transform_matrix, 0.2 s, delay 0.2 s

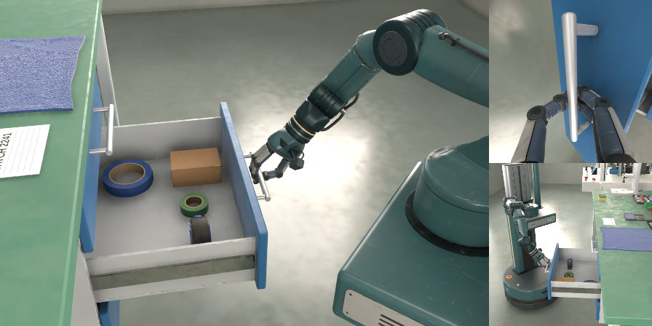R 480 -151 70, 44 44 -79, 56 56 62, 0, tips 0 -3 120, 10 3 122, -10 3 122. Camera 7 592 751, 46 -67 -59, -82 -57 0
matrix: -0.708 0.555 0.436 0.480 0.706 0.559 0.435 -0.151 -0.002 0.616 -0.788 0.070; gripper: 0.000; thumb: 0.000 -0.003 0.120; index: 0.010 0.003 0.122; middle: -0.010 0.003 0.122

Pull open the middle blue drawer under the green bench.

matrix: -0.708 0.556 0.435 0.426 0.706 0.559 0.435 -0.207 -0.001 0.615 -0.788 0.072; thumb: 0.000 0.009 0.113; index: 0.010 -0.010 0.115; middle: -0.010 -0.010 0.115
